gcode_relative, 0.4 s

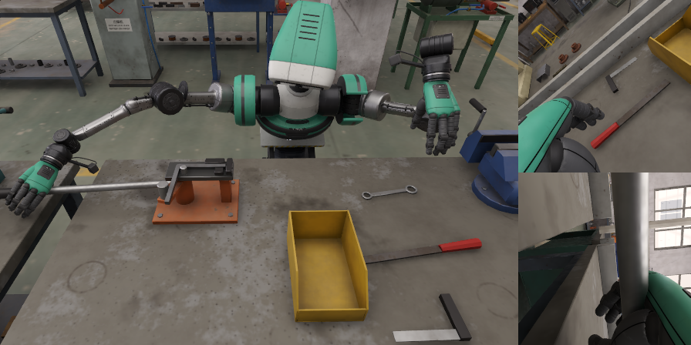R 622 -807 45, 44 -63 -65, 90 33 29, 22, tips 15 28 125, 21 65 125, 4 65 125, -12 65 122, -27 68 109. L 565 263 242, 1 0 -100, -100 -1 -1, 96, tips 15 12 123, 21 -106 124, 4 -106 125, -13 -107 122, -28 -104 102. Camera 1270 -163 707, -77 1 -64, 1 100 0

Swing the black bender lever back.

T1 G91 G1 X-0.1 Y0.0 Z0.0 A0.0 B0.0 C0.0 S6.5
